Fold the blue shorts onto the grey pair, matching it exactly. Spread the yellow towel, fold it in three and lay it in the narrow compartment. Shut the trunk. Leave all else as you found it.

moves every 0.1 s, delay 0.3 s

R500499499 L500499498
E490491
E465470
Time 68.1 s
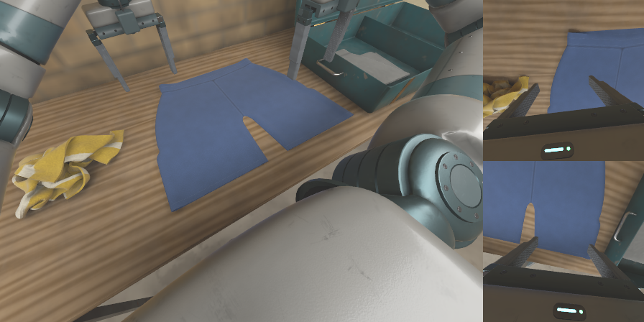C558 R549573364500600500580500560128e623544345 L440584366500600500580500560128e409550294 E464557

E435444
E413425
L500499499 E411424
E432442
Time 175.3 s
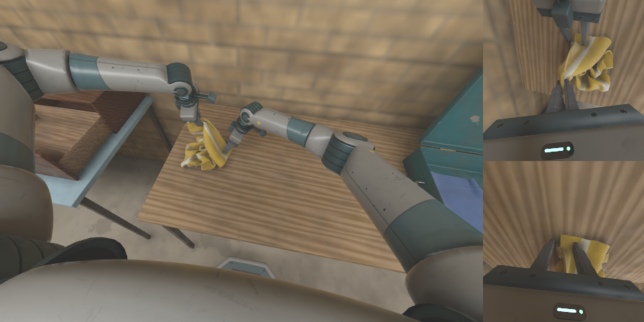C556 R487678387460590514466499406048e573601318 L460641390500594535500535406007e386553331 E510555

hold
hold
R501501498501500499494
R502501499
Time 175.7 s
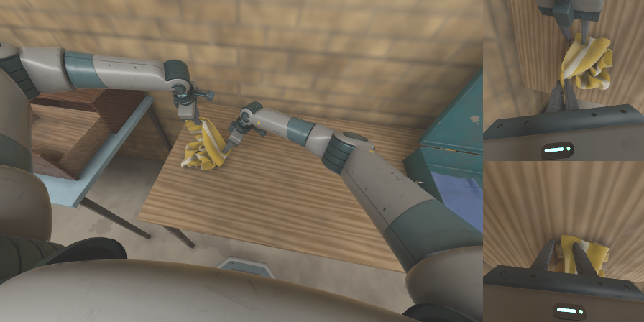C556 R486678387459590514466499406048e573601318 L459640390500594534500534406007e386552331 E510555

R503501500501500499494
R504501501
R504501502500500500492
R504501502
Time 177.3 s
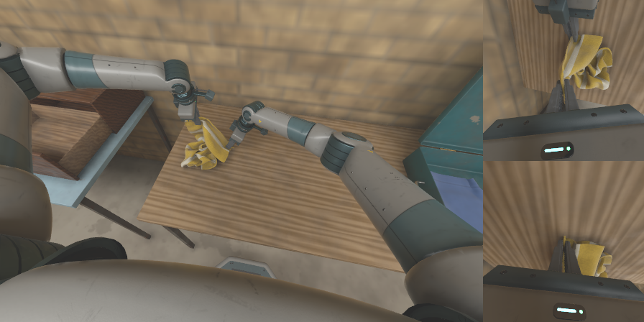C556 R488679390459590514466499406006e573600318 L459640390500594535500534406007e386552331 E510555

hold
hold
hold
hold
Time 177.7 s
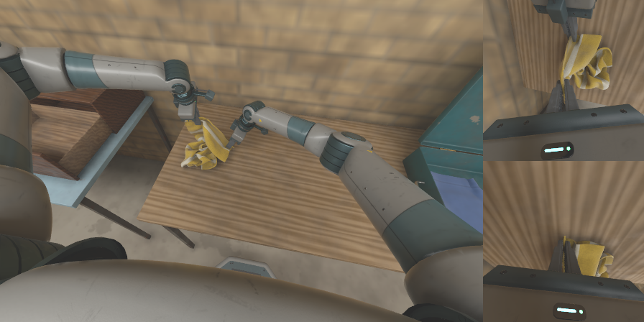C556 R489679390459590514466499406006e572600319 L459640390500594535500535406007e386552331 E510555

R505497498501500498500 L502494499500501499500
R507492497501499498500 L503491499499502499500
R509487497501498497500 L504487498499503498500
R509483496501497498500 L504485497499504498500
R510480495501497497500 L505483497499504497500
R511477495501497497500 L505481497499505497500
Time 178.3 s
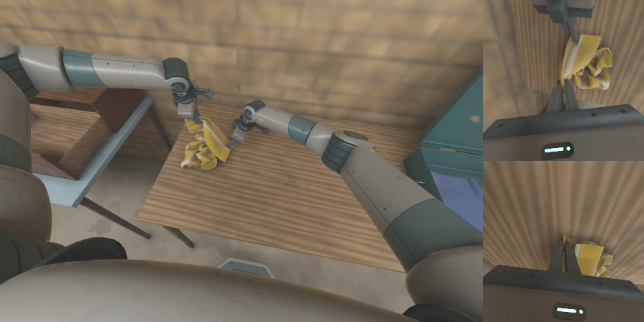C556 R490678390460590515467500406006e573600319 L459638390501594534499534406007e386552331 E510555

R512474494501497497500 L507479496499505496500
R513471494501496497500 L507477496499506496500
R515469492501496497500 L508476495499507496500
R515466492502495497500 L509475494498507496500
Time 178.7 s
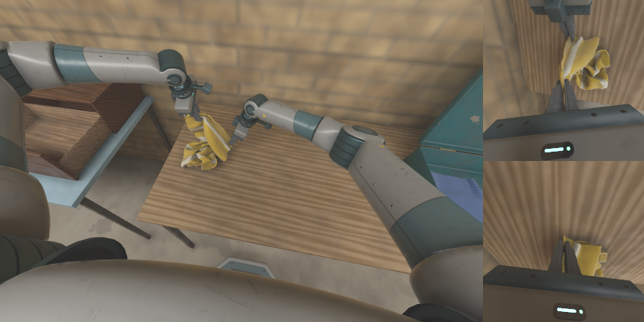C556 R492671389462591514470503405006e577596320 L461633390505594533495533406007e384550330 E510555

R516464491502495496500 L510473494498508495500e496489496
R516462491502495496500 L511472494498508495500
R517460490501494496500 L511471493498507496500
R517459489502494496500 L512471492498505496500
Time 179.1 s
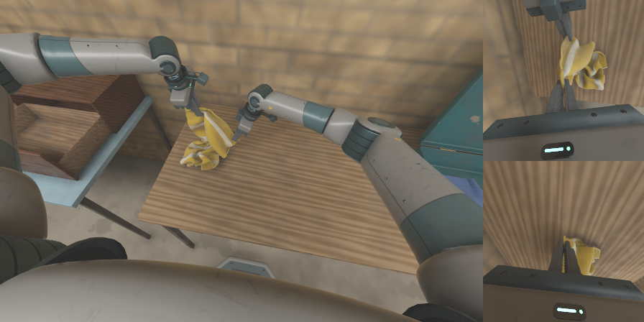C556 R497659387465592515475506403006e586589321 L464625388513594530489532406006e381547327 E510555

R519457489502495496500 L513470491498503497500
R520457487502497496500 L514470490498502497500
R521455487502499496500 L515469488
R521454485503500496500 L516469487499501498500
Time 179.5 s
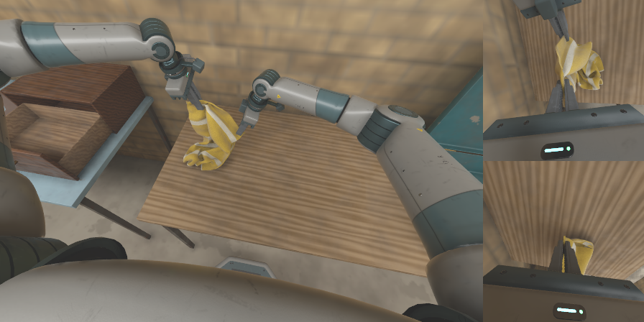C556 R502648384468594515481509402006e591583322 L467617387519594527484530406006e380544326 E510555

R522453484503501496500 L517469486498501498500
R523453483503500496500 L517468485498501497500e507485502
R524453483503500496500 L518468484498501497500e507484502
R525454482503500496500 L518468483498501497500
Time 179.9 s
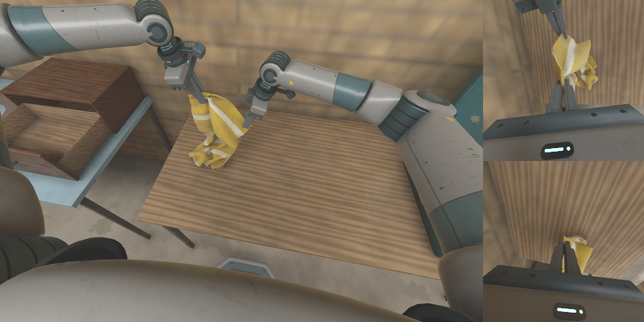C556 R509633380472594518483513402006e598573322 L471607383522594526484529406006e381540326 E510555

R524453481503501496500 L518468483
R524453481503501496500 L518468482498501498500
R523453480503500496500 L518467483498501497500
R524453481503500496500 L516467483498501497500
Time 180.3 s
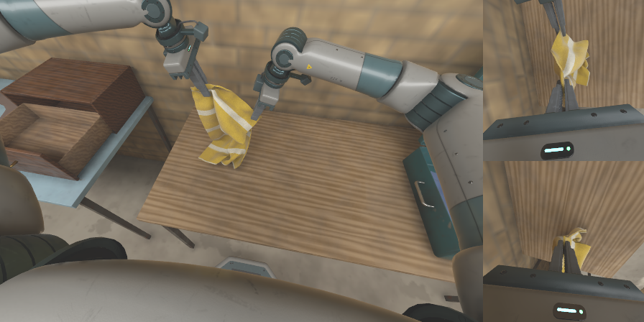C556 R517618375476595522483518403006e606564320 L477596379526594523484528405006e383535327 E510555

R522454481503500496500 L516468484
R521454481503501497500 L515468485499501498500e510482501
R520455482502501497500 L514468486499501499500e510482501
R520455482502501497500 L513469486
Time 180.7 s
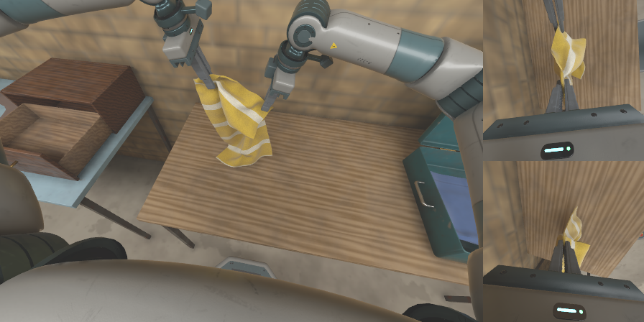C556 R524602369481595526483523404006e613554317 L482586373529593521484527405006e384530327 E510555

R518456483501500497500 L512470486
R517457484 L511471487
R515459484 L510472488
R514460485500500499500 L510473489
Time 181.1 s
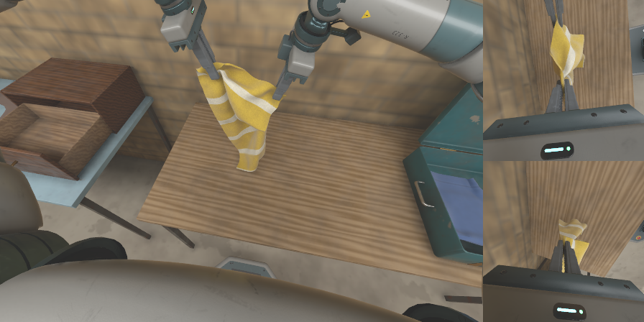C556 R531585363485594529483526405006e619541313 L487574369530593520484526405006e388523327 E510555

R513463486 L510474488
R512464486500501499500 L509476488
R511467487 L508476489e509485499
R510468488500500499500 L507478490
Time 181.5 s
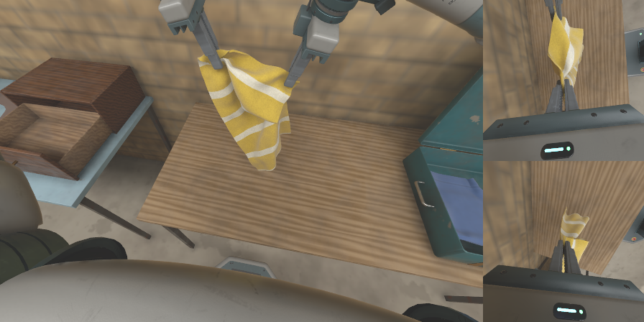C556 R536574358486595529484527405006e621535311 L490566366530593520484526405006e390519327 E510555

R509471489499500499500 L507480491
R508473489 L506482492
R507476491500500499500 L505484493
R506478492500500499500 L504485494
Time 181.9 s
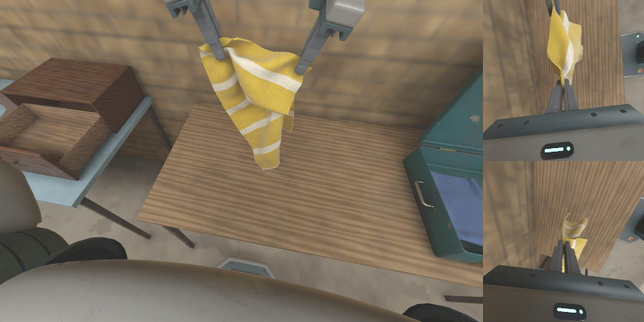C556 R539563355487595529484527405006e623529308 L493559362530593520483526405006e392514326 E510555

R505481493 L504487494
R504484493 L504489494
R503489495 L503493495
hold
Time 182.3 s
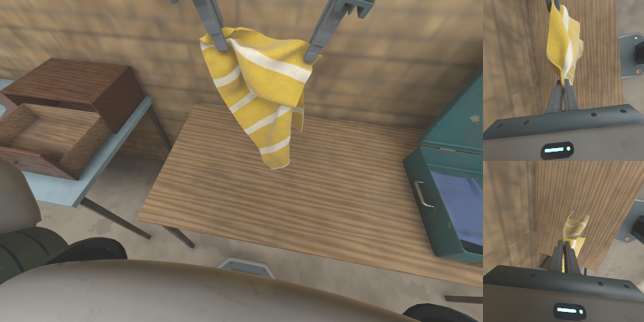C556 R541555352488595528484526405006e623524306 L494553361530593520484526405006e394511326 E510555

hold
L500499499
hold
hold
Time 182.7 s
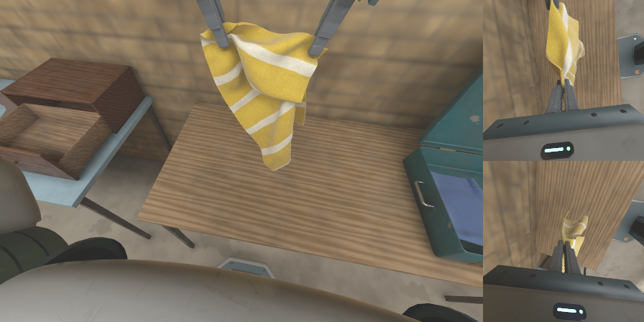C556 R542552351488595528484526405006e623521305 L495551360530593520483526405006e395509326 E510555

hold
hold
R499499498
hold
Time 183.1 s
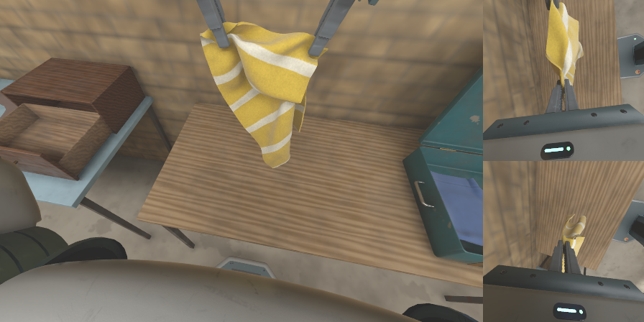C556 R542552351488595528484526405006e623521305 L495551360530593520483526405006e395509326 E510555

hold
R500499498
hold
hold
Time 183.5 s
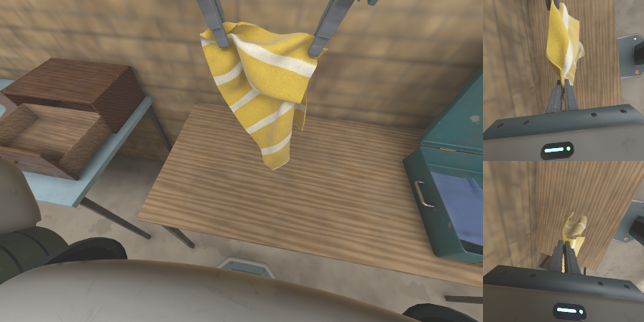C556 R542552351488595528484526405006e623521305 L495551360530593520483526405006e395509326 E510555

hold
E491489
E476469
E461450
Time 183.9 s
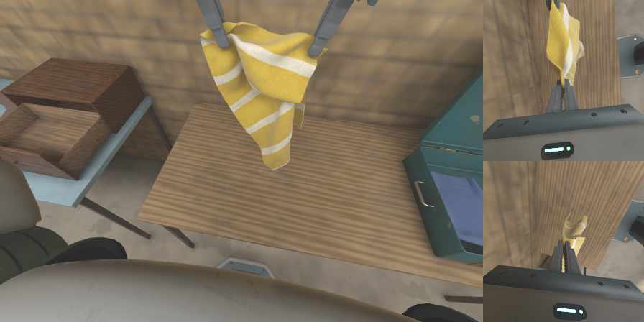C556 R542552351488595528484526405006e623521305 L495551360530593520483526405006e395509326 E510555

E459447
E471462
hold
hold
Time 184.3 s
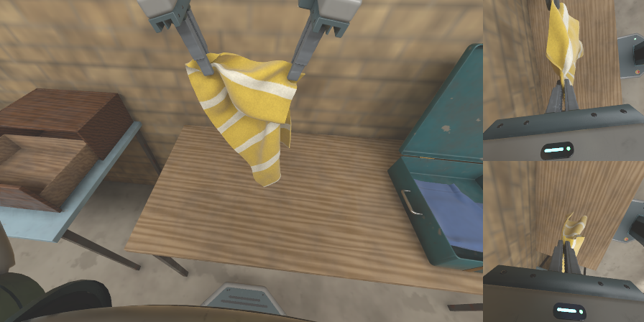C548 R530555353485595527494526404006e615524315 L482554357528593523493526404006e386512313 E504548

hold
hold
hold
hold
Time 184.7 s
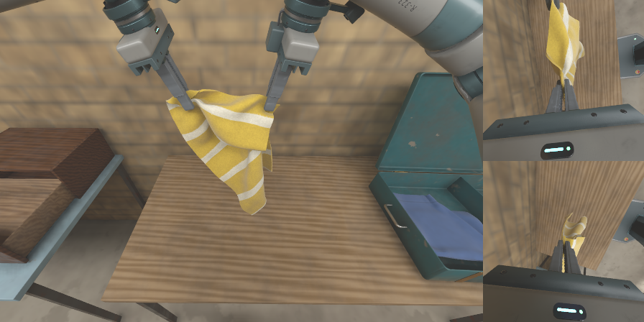C543 R520557354483595526501526403006e608526323 L472556354526593525500526403006e380514304 E500542

hold
hold
hold
hold
